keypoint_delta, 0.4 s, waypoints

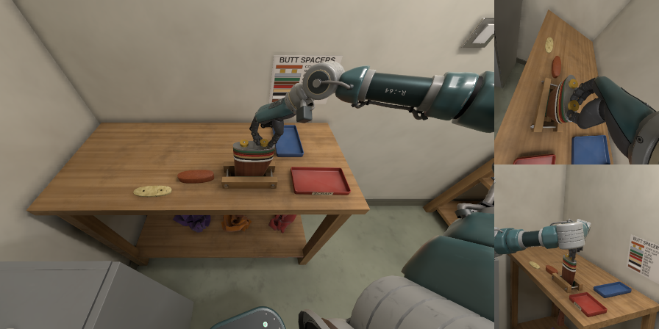R 58 368 421, -1 100 2, -94 -2 35, 20, tips 19 31 124, 25 66 126, 6 67 126, -10 43 57, -22 42 51. Base. Head -18 48. Camera 1369, 0 75 66, 100 -1 0

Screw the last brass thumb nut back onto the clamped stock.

R500499501516500516487500485t498493500i499505499m500505499r500499505l500498503 B500500500 E500500
